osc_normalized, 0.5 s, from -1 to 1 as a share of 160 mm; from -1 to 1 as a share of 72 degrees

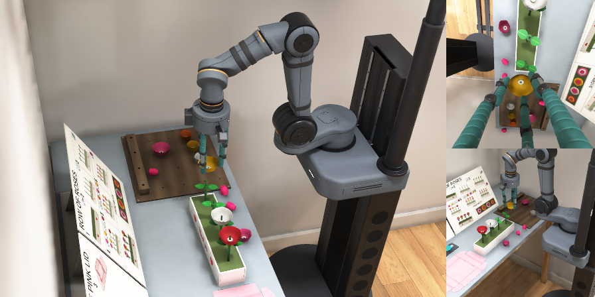R 452 39 183, 0 -1 -100, 67 75 -1, 51. Base. Camera 821 1331 1332, -23 -74 -63, -96 27 5

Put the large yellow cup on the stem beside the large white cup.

[0.040, 0.475, 0.123, -0.006, -0.003, -0.001, 0.27, 0.000, 0.000, 0.000]
